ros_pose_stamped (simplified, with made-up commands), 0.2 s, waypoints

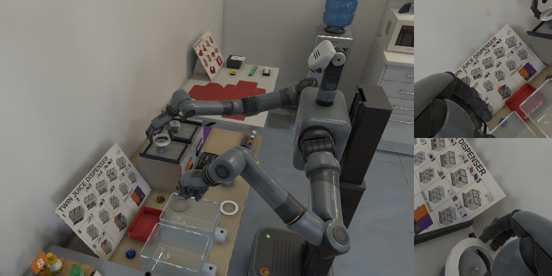R 729 7 257, 4 -4 -100, 89 45 2, 80, tips 16 -5 124, 28 92 124, 6 92 125, -13 42 57. L 451 429 376, 8 -1 -100, -98 18 -9, 17, tips 17 -30 123, 25 -64 124, 6 -63 125, -13 -40 66. Base. Camera 247 1094 1115, 19 -79 -59, -97 -24 1
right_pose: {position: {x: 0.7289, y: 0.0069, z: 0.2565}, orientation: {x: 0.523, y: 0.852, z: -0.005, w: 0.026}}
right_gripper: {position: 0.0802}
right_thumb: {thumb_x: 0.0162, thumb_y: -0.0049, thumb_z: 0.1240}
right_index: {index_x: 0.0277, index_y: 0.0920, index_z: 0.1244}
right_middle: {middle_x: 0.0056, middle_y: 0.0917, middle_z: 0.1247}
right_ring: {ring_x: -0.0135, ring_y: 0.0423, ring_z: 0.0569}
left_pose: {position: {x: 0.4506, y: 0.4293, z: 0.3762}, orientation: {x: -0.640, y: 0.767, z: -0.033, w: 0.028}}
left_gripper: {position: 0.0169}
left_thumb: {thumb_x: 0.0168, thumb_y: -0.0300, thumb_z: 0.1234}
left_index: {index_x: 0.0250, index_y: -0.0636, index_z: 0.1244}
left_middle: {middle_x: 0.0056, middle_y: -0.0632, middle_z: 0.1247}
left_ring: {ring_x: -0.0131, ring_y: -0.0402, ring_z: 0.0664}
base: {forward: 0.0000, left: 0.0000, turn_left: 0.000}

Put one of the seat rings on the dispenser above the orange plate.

right_pose: {position: {x: 0.7291, y: 0.0071, z: 0.2484}, orientation: {x: 0.523, y: 0.852, z: -0.004, w: 0.026}}
right_gripper: {position: 0.0653}
right_thumb: {thumb_x: 0.0182, thumb_y: 0.0111, thumb_z: 0.1260}
right_index: {index_x: 0.0268, index_y: 0.0827, index_z: 0.1247}
right_middle: {middle_x: 0.0056, middle_y: 0.0845, middle_z: 0.1240}
right_ring: {ring_x: -0.0133, ring_y: 0.0415, ring_z: 0.0575}
left_pose: {position: {x: 0.4505, y: 0.4292, z: 0.3763}, orientation: {x: -0.640, y: 0.767, z: -0.033, w: 0.028}}
left_thumb: {thumb_x: 0.0170, thumb_y: -0.0299, thumb_z: 0.1234}
left_index: {index_x: 0.0253, index_y: -0.0642, index_z: 0.1245}
left_middle: {middle_x: 0.0056, middle_y: -0.0625, middle_z: 0.1247}
left_ring: {ring_x: -0.0133, ring_y: -0.0401, ring_z: 0.0665}
